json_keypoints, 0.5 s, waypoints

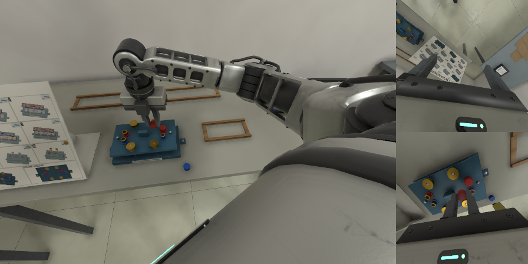R 461 -130 940, -1 0 -100, -59 -80 1, 21. L 411 368 1353, 0 0 -100, 0 100 0, 110. Base. Head -36 52. Camera 101 -44 1329, 50 -36 -79, -59 -81 0
{"right": {"points": [461.7, -130.1, 1060.5, 472.9, -114.0, 940.3, 448.6, -146.9, 940.6]}, "left": {"points": [410.8, 367.6, 1472.8, 410.9, 432.7, 1352.9, 410.9, 302.7, 1352.7]}, "base": [0.0, 0.0, 0.000], "head": [-0.630, 0.909]}

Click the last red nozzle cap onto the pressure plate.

{"right": {"points": [519.4, -46.4, 1051.0, 525.0, -38.3, 931.0, 512.7, -54.1, 931.0]}, "left": {"points": [410.8, 367.9, 1472.7, 410.9, 432.9, 1352.7, 410.9, 302.9, 1352.7]}, "base": [-0.2, -0.1, 0.000]}
